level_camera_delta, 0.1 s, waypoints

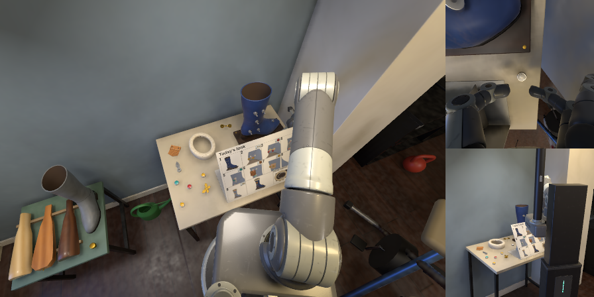R 384 942 643, -2 100 -3, 96 2 27, 34, tips 0 -30 158, 30 123 158, 0 27 160, -30 122 159. Base. Head 5 59. Camera 1004, 0 86 52, 100 0 0

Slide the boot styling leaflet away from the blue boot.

R502506498502500499499t500501500i500502498m500499500r500503497 B500500500 E499499
